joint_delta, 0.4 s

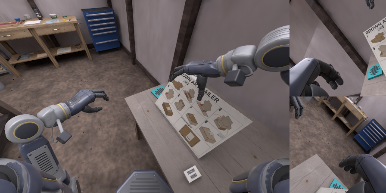R joints 71 99 -57 116 108 -70 8, 404 -155 347, 10 10 -99, 70 70 14, 96, tips 15 -17 121, 21 110 122, 4 111 123, -13 112 119, -29 109 99. L joints 74 19 -40 135 70 -86 -24, 400 191 254, 47 -33 -82, -67 47 -57, 34, tips 14 -22 124, 23 -71 126, 7 -71 126, -10 -40 66, -22 -39 60. Torso joints 565. Base. Head 0 48. Camera 111 0 625, 67 0 -74, 0 -100 0

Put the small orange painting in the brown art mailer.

R547446482401511455365500t500497498i500503498m500503498r500503498l501501499 L500500500500500500500499t500500500i500500500m500500500r500500500l500500500 B500500500 E499500
